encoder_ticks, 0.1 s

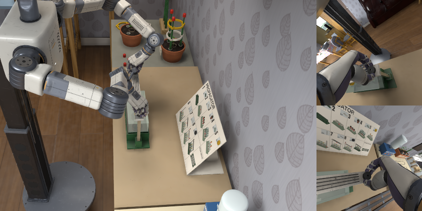R joints 79 12 -113 102 43 -90 129, 489 -17 1037, 0 1 -100, 89 -46 -1, 21, tips 15 27 125, 25 63 126, 6 64 125, -10 43 56, -22 42 51. L joints 74 49 -100 81 113 -89 -131, 446 295 1036, 0 -1 -100, 93 36 -1, 21, tips 16 -29 124, 24 -65 125, 6 -64 125, -10 -42 56, -22 -42 51. Torso joints 929. Camera 522 -1214 2295, 3 71 -71, 100 2 7
2944,2188,763,3210,2532,1024,3517,21,15,27,125,25,63,126,6,64,125,-10,43,56,-22,42,51,2891,2607,905,2971,3332,1032,559,21,16,-29,124,24,-65,125,6,-64,125,-10,-42,56,-22,-42,51,929

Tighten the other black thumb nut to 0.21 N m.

2907,2126,818,3104,2642,895,3696,7,19,49,118,22,52,122,6,55,121,-10,43,56,-21,41,51,2913,2558,871,2991,3236,955,394,6,17,-45,119,23,-56,123,6,-57,122,-10,-42,57,-21,-42,52,930
